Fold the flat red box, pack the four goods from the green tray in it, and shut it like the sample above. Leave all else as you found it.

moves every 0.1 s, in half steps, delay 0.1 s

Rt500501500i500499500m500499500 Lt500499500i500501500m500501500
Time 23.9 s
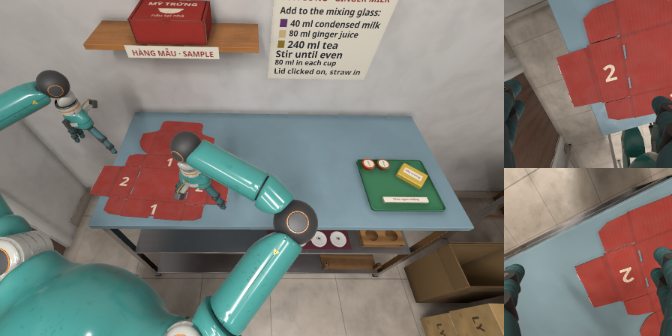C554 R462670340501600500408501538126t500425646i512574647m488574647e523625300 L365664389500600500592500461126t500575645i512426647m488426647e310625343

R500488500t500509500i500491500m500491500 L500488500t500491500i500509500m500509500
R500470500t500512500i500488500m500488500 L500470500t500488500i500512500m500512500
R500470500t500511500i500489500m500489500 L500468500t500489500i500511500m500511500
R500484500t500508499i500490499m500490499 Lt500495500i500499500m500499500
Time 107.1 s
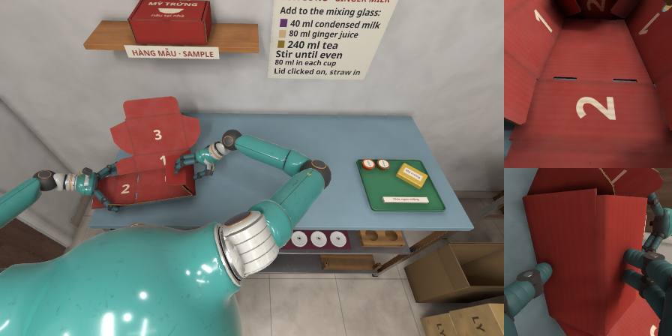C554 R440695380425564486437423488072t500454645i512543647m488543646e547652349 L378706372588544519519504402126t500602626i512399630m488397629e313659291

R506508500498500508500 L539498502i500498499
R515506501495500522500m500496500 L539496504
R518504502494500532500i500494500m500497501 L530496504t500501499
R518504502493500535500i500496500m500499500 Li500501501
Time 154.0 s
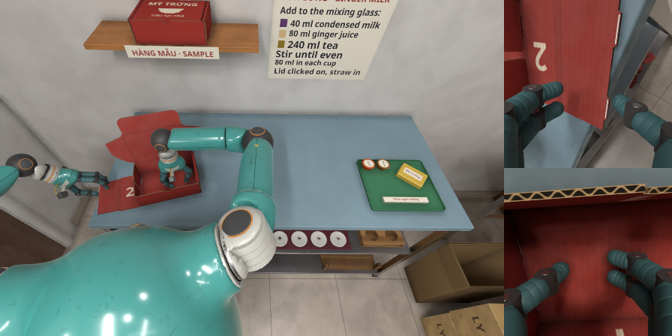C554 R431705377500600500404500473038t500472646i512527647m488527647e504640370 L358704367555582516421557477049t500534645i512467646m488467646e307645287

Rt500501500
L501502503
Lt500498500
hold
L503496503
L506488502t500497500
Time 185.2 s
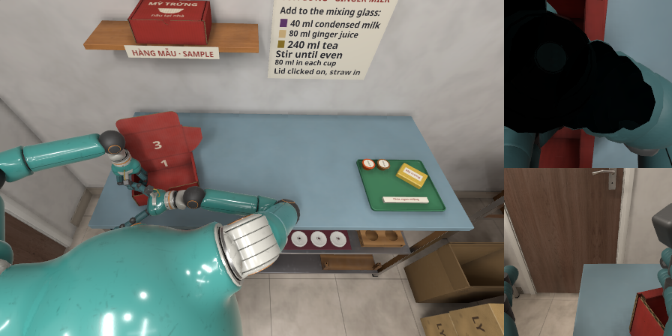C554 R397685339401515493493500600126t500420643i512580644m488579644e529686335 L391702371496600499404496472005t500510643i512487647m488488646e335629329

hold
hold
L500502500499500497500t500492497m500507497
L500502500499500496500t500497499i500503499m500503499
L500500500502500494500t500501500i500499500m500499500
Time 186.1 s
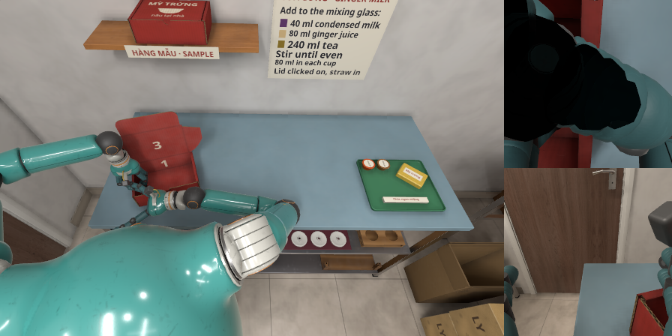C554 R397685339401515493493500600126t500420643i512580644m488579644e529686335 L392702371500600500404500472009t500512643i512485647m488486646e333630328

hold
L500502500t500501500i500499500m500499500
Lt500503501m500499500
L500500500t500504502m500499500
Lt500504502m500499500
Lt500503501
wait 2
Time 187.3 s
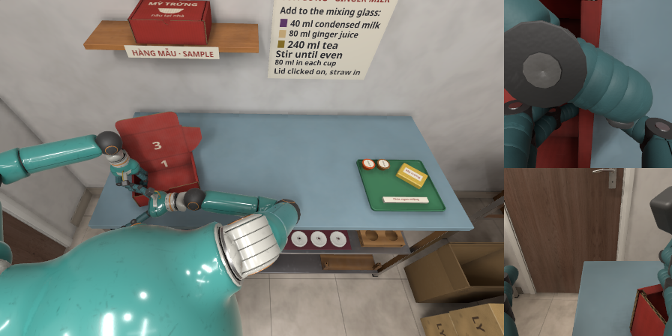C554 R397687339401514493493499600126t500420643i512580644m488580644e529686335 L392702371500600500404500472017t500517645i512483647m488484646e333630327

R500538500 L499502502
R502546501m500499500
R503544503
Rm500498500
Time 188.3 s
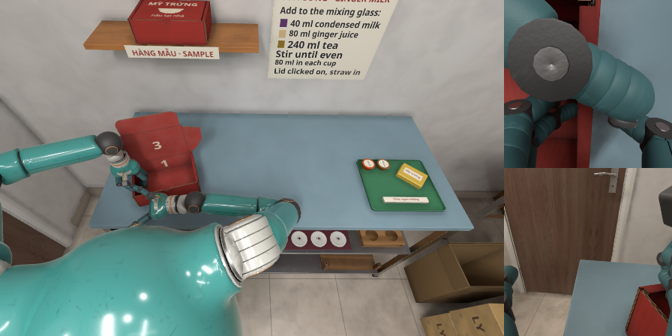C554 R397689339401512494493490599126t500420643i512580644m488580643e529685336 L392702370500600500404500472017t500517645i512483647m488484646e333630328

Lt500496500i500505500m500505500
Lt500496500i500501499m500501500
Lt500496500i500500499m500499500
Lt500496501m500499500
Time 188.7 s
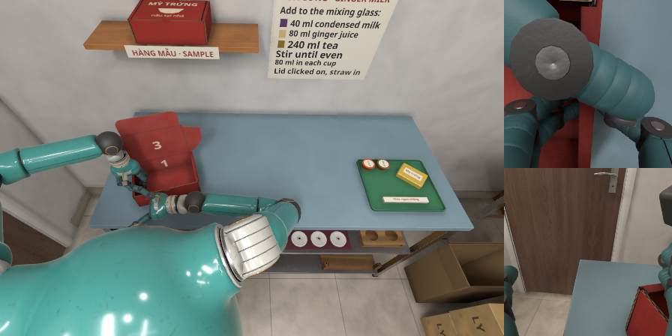C554 R397689339401512494493490599126t500420643i512580644m488580643e529685336 L392702370500600500404500472009t500513645i512487647m488487647e333630328

Rm500497502 Lt500500501i500501500m500501500
Lt500496497i500506498m500506498
Lt500490494i500510496m500510496
Lt500486492i500513495m500512495
Rm500497501 Lt500487494i500511496
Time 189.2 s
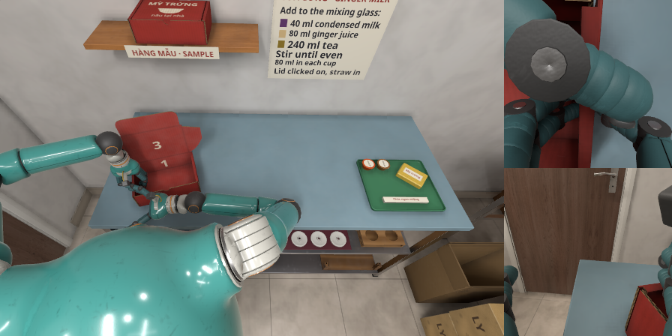C554 R397689339401512494493490599126t500420643i512580644m488580644e529685336 L392702370500600500404500472005t500510645i512488646m488488646e333630328

hold
Rm500497501
hold
Rm500497501
hold
hold
L499498504
Rm500497501 L498496506
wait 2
L499502502
hold
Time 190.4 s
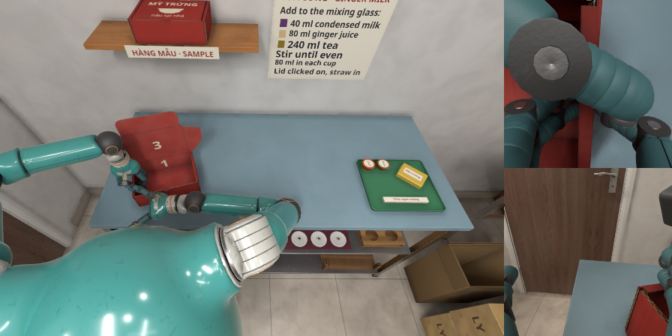C554 R397689339401512494493490599126t500420643i512580644m488579643e529685336 L392702370500600500404500472004t500510645i512488646m488488646e333630328

hold
hold
R503524499m500497502 Lt500492497i500507498m500506498
R502512501 Lt500499500i500501500m500501500
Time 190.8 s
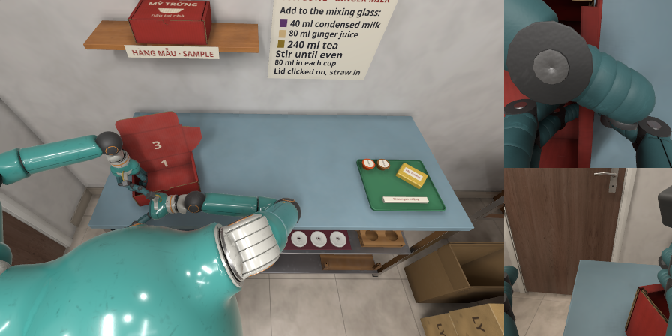C554 R397689339401512494493490599126t500420643i512580644m488579643e529685336 L392702370500600500404500472004t500510645i512488646m488488646e333630328

R502500501 Lt500501500i500499500m500499500
R502492501 Lt500502500i500497500m500497500
R500494500 Lt500503500i500496500m500496500
R502492501490498497500 L499494502501500498500t500508500i500494500m500494500
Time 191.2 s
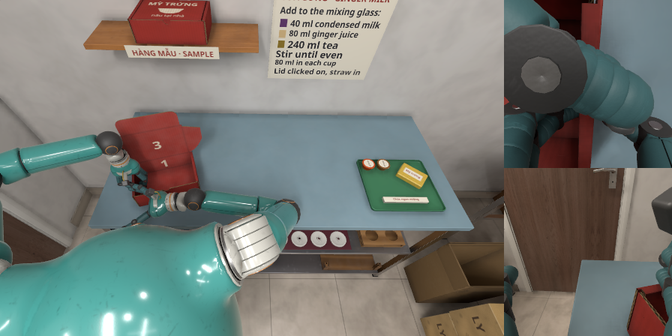C554 R397687339401515493492497600126t500420643i512580644m488578645e529686335 L392702371500600500404500472009t500512645i512486647m488486646e333630328

R516464503495498488500 L497458501502500488500t500515500i500487500m500487500
R532434510499500479500m500499500 L494420498504500480500i500489500m500489500
R556434520501500471500m500502499 L490404493506500481500
R575452528502498467500 L488410484504506487500t500504500
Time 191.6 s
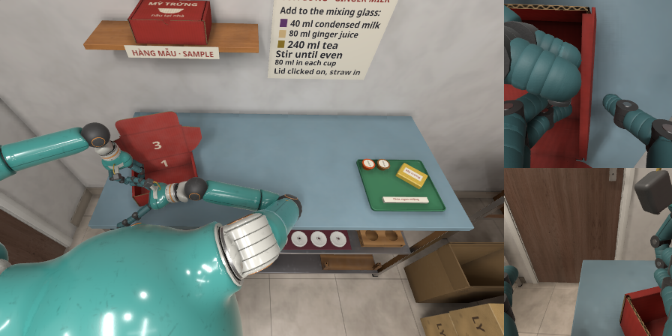C554 R403678341404526492492499600126t500420643i512580644m488576645e530683338 L391690371510599503405510472033t500525645i512475647m488475646e329626324

R583464535502496467500 L477422474502522494500
R585470536502496469500 L462436462500538500500e466460462
R585472536504496470500 L452450455501548504500
R583474535504496470500 L450462454502554507500
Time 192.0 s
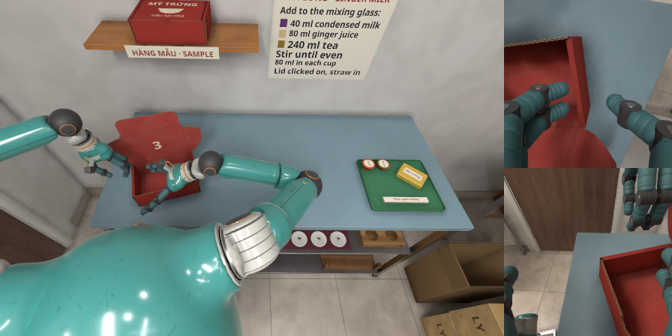C554 R422671349414549491489499599126t500420643i512580644m488578644e543662347 L385673364514599502401514492037t500528645i512473647m488473646e321617316

R585472536502496469500 L450468454501556509500
R584474538502494467500 L449470456501556509500
R583474537505494466500 L447470456501556509500
R580472539505496464500 L448470454501554511500
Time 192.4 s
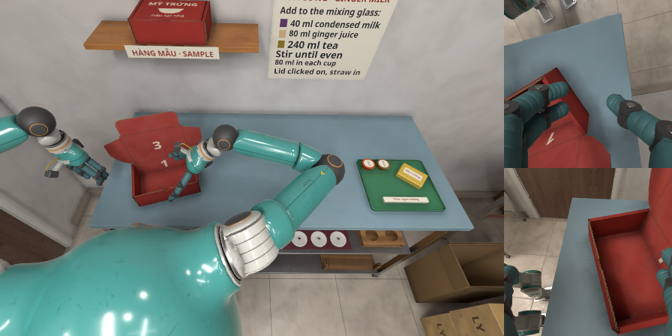C554 R441665357428569490485499599126t500420643i512580644m488578644e553642347 L373665354508600500406507534037t500528645i512473647m488473646e314612306

R579472542507496460500 L450468454503556511500
R579472542508494456500 L452470459501552509500e479472447
R580474545508494456500 L471484474501532504500e490484467
R578474544508494456500 L490496491499512502500e497498491
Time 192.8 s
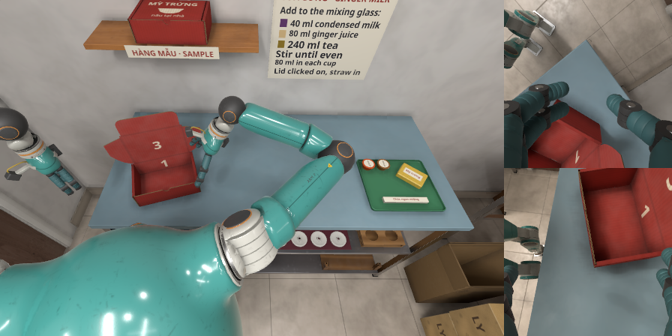C554 R459658366453588492481498598126t500420643i512580644m488578644e555628347 L363658344500600500426500567037t500528645i512473647m488473646e309607295

R578474544508496454500 Le501500503
R578476544508496454500
R578476544508494454500
R571476540507494458500e484458510
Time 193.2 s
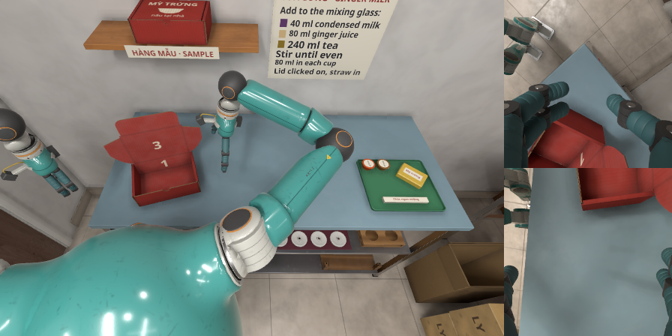C554 R478653376484599497477499597126t500420643i512580644m488578644e552620350 L362659343500600499428500569037t500528645i512473647m488473646e308607293

R542486526504498474500e493464502
R514496509503500490500e498486499
hold
hold
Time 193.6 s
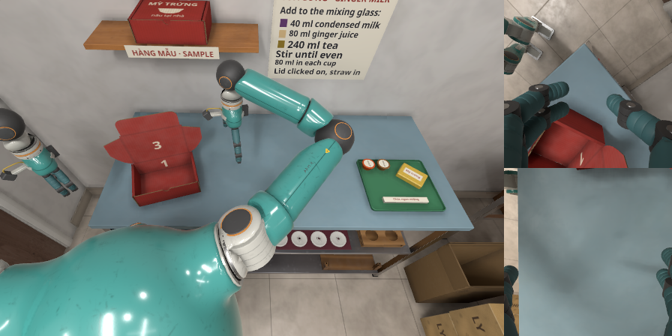C554 R486650381500600500475500597126t500420643i512580644m488578644e550613350 L362658343500600499427500569037t500528645i512473647m488473646e309607293

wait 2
R499500502
L501500498
R499500502
hold
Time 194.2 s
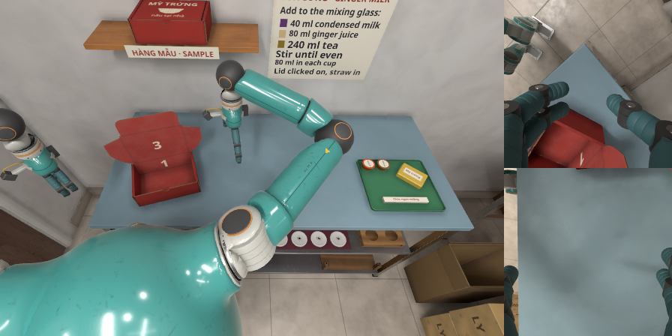C554 R486650381500600500475500597126t500420643i512580644m488578644e550613351 L363658343500600499427500569037t500528645i512473647m488473646e308607293

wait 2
Rt500501500i500499500
Rt500502501i500497501m500498501
Rt500504502i500496502m500497502
Ri500496502m500496502
Rt500503502
Ri500498501m500498501
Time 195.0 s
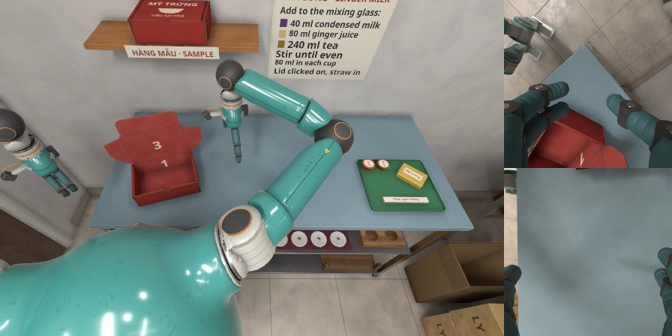C554 R486650381500600500475500597126t500423644i512576645m488576646e550613351 L363658343500600499427500569037t500528645i512473647m488473646e308607293

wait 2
Lt500501500
Lt500507502i500493502m500493502
Lt500518504i500479504m500480504
Lt500536503i500463502m500463502
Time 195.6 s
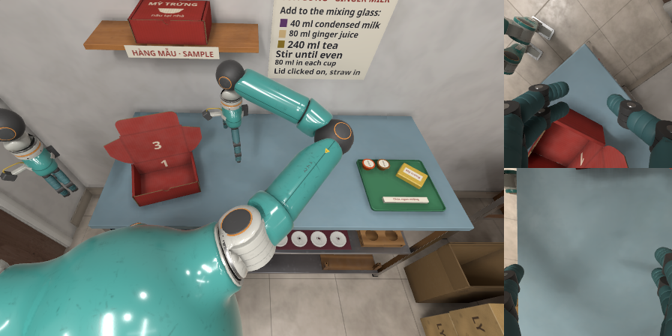C554 R486650381500600500475500597126t500425645i512574646m488574646e550613351 L363658343500600499427500569040t500529646i512472647m488472647e308607293

Lt500540499i500462499m500461499
Lm500474497
Lt500516496i500485496m500485496
hold
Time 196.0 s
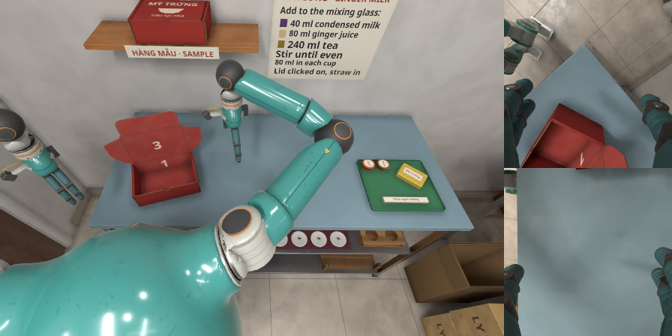C554 R486650381500600500475500597126t500425645i512574646m488574646e550613351 L363658343500600499427500569119t500569648i512433649m488433649e308607293

Lm500496499
hold
B499497502
B496491506
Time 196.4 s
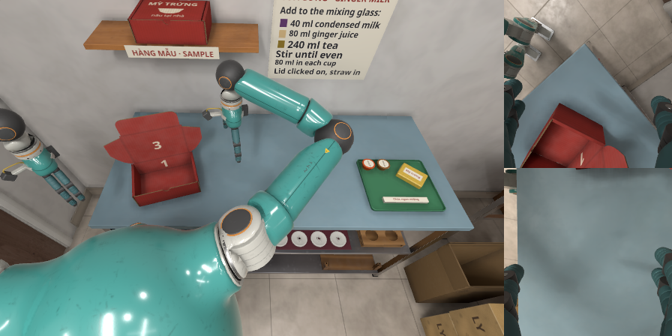C554 R486650381500600500475500597126t500425645i512574646m488574646e550613351 L363658343500600499427500569126t500575646i512426647m488426647e308607293

B494484510
B492478514
B490474517
B489470520
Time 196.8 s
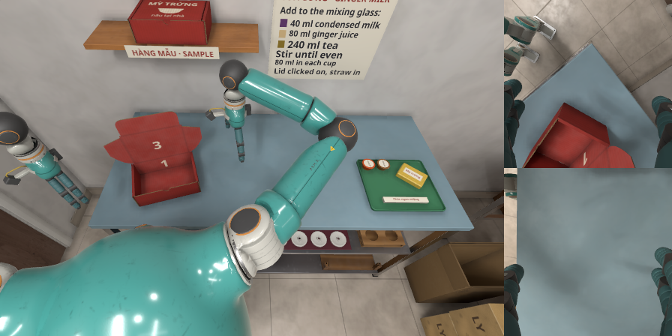C554 R489650381500600500473500596126t500425645i512574646m488574646e554613353 L367658340500600499425501567126t500575646i512426646m488426647e314607289

B488468521
B488467522
B488466522
B488466522
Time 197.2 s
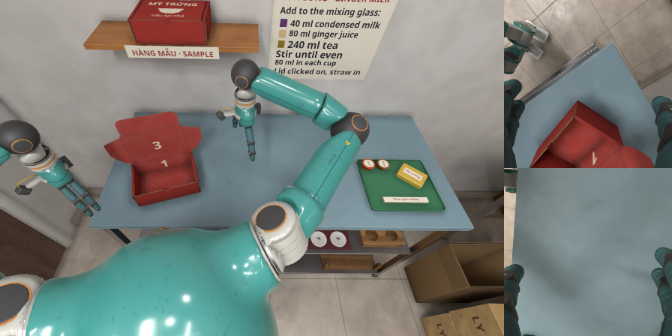C554 R496650383500600500466500594126t500425645i512574646m488574646e563613358 L377658334500600499421500562126t500575646i512426646m488426647e328607279

B488469521
B490473518
B492478514
R496500501 B494483511
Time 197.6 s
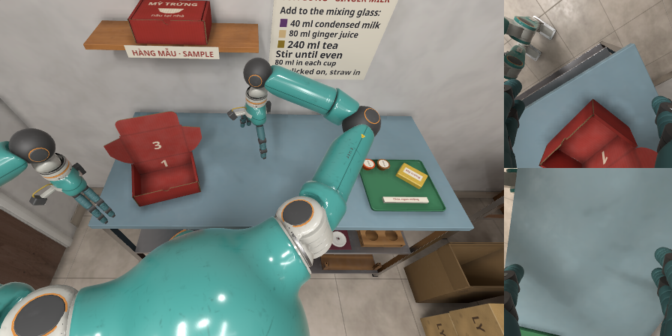C554 R503650384500600500461500592126t500425645i512574646m488574646e571613364 L387658328500600499418500557126t500575646i512426646m488426647e341607270

B496489508
B498495504
hold
hold
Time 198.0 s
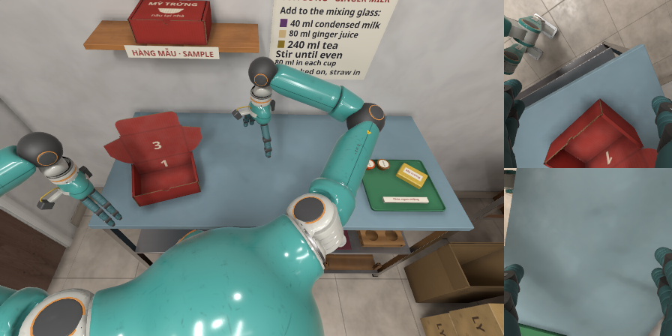C554 R506650385500600500458500591126t500425645i512574646m488574646e574613367 L392658326500600499416500554126t500575646i512426646m488426647e347607267

hold
hold
R544510500500504500500t500503500i500497500m500497500
R588518501500510500500t500505500i500494500m500495500
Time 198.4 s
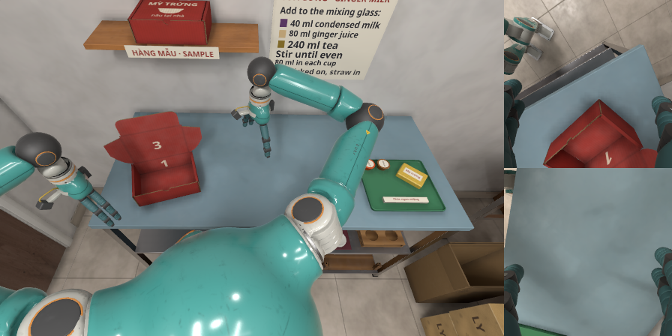C554 R505650385500600500458500591126t500425645i512574646m488574646e574613367 L391658326500600499416500555126t500575646i512426646m488426647e347607267

R603520500500512500500t500505500m500495500
R603520500500510500500t500502500i500499500m500499500
R601520499500510500500t500508502i500494502m500494502
R601520501500512500500t500502500i500499500m500498500
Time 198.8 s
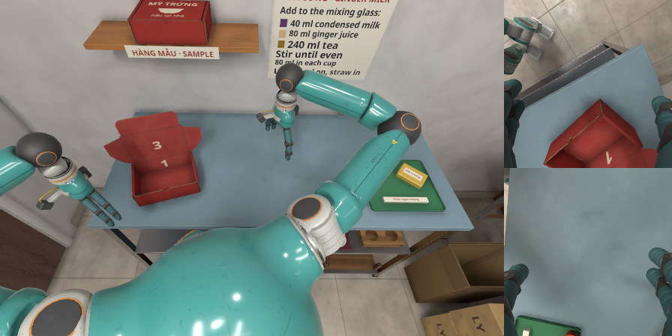C554 R526654385500600500465500594122t500430646i512569646m488569647e591607351 L391658326500600499416500555126t500575646i512426646m488426647e347607267

R601520499500510500500t500505501i500494501m500495501
R601520499500510500500t500510503i500490502m500491502
R603520500500512500500t500498499i500502499m500502499e511450428
R602520502501512498500i500504499
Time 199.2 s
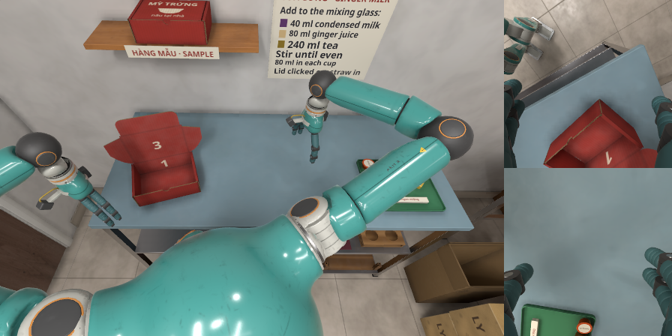C554 R548659385500600500473500596111t500436647i512563648m488564648e599593331 L391658326500600499416501555126t500575646i512426646m488426647e347607267

R601520501501510498500
R601520499500510500500
R601520499500512500500
R601520499501512498500
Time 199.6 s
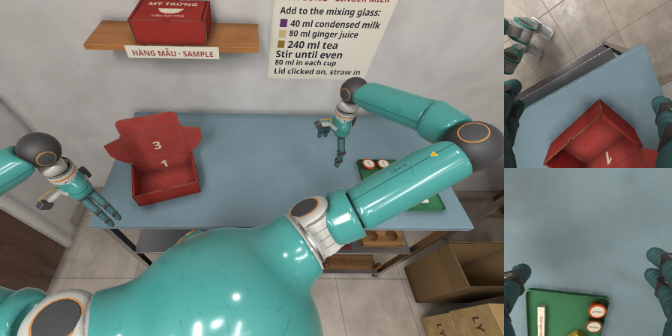C554 R571663385499600500481500598118t500432646i512567647m488567647e600585319 L391659326500600499416501555126t500575646i512426646m488426647e347607267

R601520501501510498500
R601520499500510500500
R601522499501510498500
R601522499501512498500
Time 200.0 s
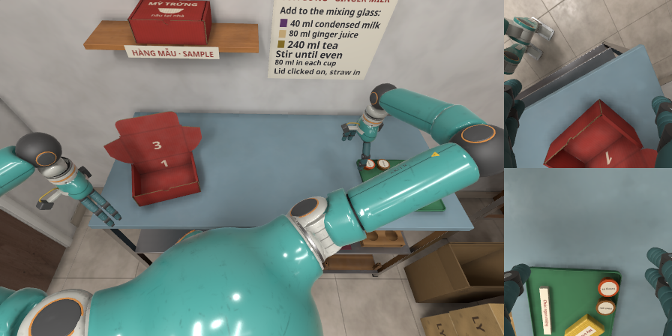C554 R593668385499600500490500599118t500432645i512567647m488567647e600584316 L391658326500600499416501555126t500575646i512426646m488426647e347607267

R601520499500512500500
R599520500501510498500
R576516499501508498500
R551510500
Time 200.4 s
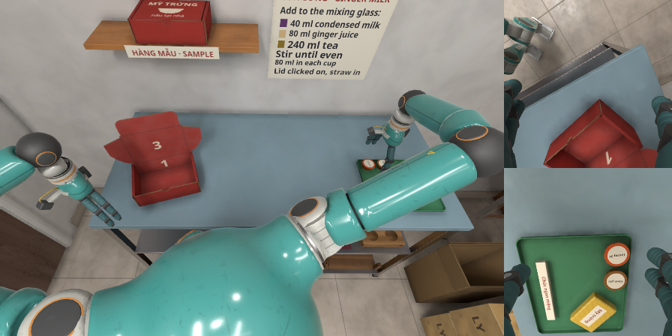C554 R616672386499600500498500600118t500432645i512567647m488567647e601586318 L391658326500600499416501555126t500575646i512426646m488426647e347607267

R525506500
hold
R500500500
R500498500500502500500
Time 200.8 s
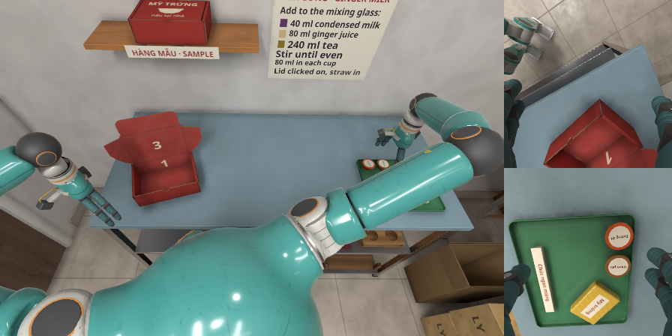C554 R623674386500600500500500600118t500432645i512567647m488567647e602588319 L391658326500600499416500555126t500575646i512426646m488426647e347607267

hold
R499502502500498500500t500506500i500496500m500496500
R499510510500486500500t500514500i500488500m500488500
R500520521498472499500m500488500
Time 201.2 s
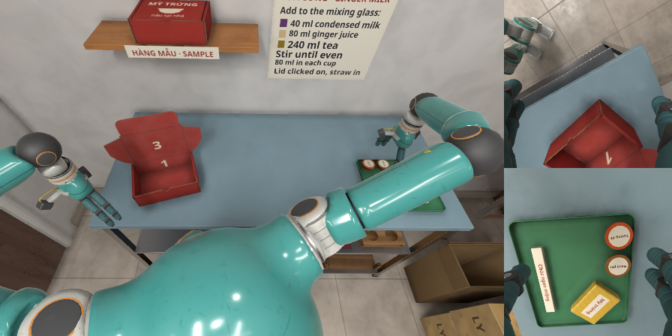C554 R623674386500600500500500600117t500433645i512566647m488567647e602588319 L391658326500600499416500555126t500575646i512426646m488426647e347607267

R498524525498466499500i500489500m500489500
R498526527501466498500t500504500i500489500m500488500
R498524525503468499500t500503500i500489500m500488500
R498524525500468500500t500504500i500496500m500495500
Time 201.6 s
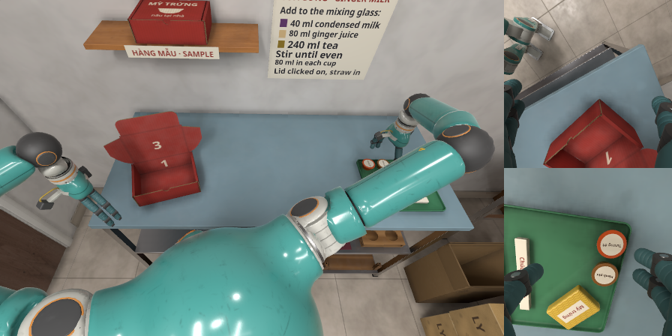C554 R623679391500600500477500597090t500446646i512553647m488553647e602592325 L391658326500600499416501555126t500575646i512426646m488426647e347607267

R500524525500466500500t500507500i500495500m500495500
R500524525500466500500t500501500i500499500m500499500
R498524525500468500500t500504501i500492500m500492500
R499524523500468500500t500501500i500498500m500499500
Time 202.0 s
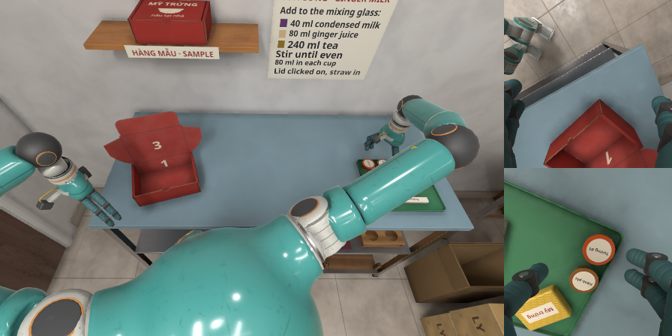C554 R622684396500600500453500588078t500451646i512546647m488545647e602597330 L391658326500600499416500555126t500575646i512426646m488426647e347607267

R498518518501474498500t500505500
R500512513501482498500t500508499i500495499m500496499
R500506506t500517498i500488499m500488499
Rt500501500i500502500m500501500
